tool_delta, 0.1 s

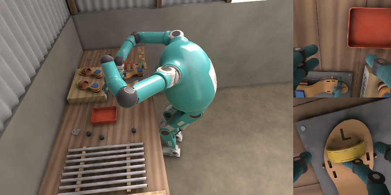R -241 912 1047, -7 100 0, 9 0 100, 70, tips 0 -56 145, 12 55 147, -12 5 148. L -233 756 802, 1 100 0, -100 1 -7, 73, tips 0 46 145, 12 -44 146, -12 -44 147. Base. Camera 956, -3 71 71, 100 4 0

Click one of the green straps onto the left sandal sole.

R500500500500500500498t500501500i500499500m500499497 L500500500500500500499t500500500i500500500m500500500 B500500500
